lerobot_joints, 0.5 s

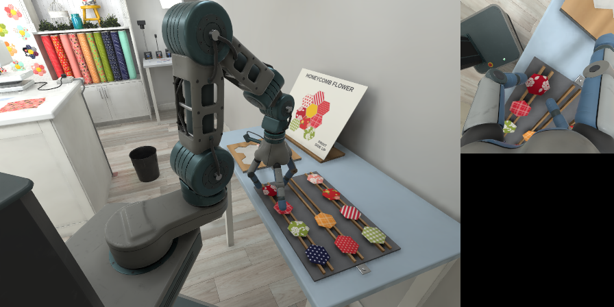R joints 42 -9 -3 140 0 43 33, 385 -244 42, 0 0 -100, 41 -91 0, 59, tips 0 -39 157, 124 0 139, 0 39 157, -124 0 138. Torso joints 541. Base. Camera -216 -325 526, 80 29 -52, 31 -95 -4
{"j1.pos": 42.4, "j2.pos": -9.3, "j3.pos": -2.8, "j4.pos": 140.3, "j5.pos": -0.1, "j6.pos": 42.7, "j7.pos": 32.9, "grip.pos": 37, "thumb_x.pos": 0.0, "thumb_y.pos": -39.2, "thumb_z.pos": 157.4, "index_x.pos": 123.6, "index_y.pos": 0.0, "index_z.pos": 138.6, "middle_x.pos": 0.0, "middle_y.pos": 38.6, "middle_z.pos": 157.3, "ring_x.pos": -123.8, "ring_y.pos": 0.0, "ring_z.pos": 138.2, "t1.pos": 541.4, "forward.pos": 0.0, "left.pos": 0.0, "turn_left.pos": 0.0}

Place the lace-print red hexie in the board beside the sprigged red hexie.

{"j1.pos": 42.2, "j2.pos": -9.0, "j3.pos": 1.3, "j4.pos": 141.7, "j5.pos": -0.1, "j6.pos": 37.2, "j7.pos": 32.8, "grip.pos": 36, "thumb_x.pos": 0.0, "thumb_y.pos": -39.3, "thumb_z.pos": 157.4, "index_x.pos": 123.6, "index_y.pos": 0.0, "index_z.pos": 138.5, "middle_x.pos": 0.0, "middle_y.pos": 38.7, "middle_z.pos": 157.2, "ring_x.pos": -123.5, "ring_y.pos": 0.0, "ring_z.pos": 138.5, "t1.pos": 541.4, "forward.pos": 0.0, "left.pos": 0.0, "turn_left.pos": 0.0}
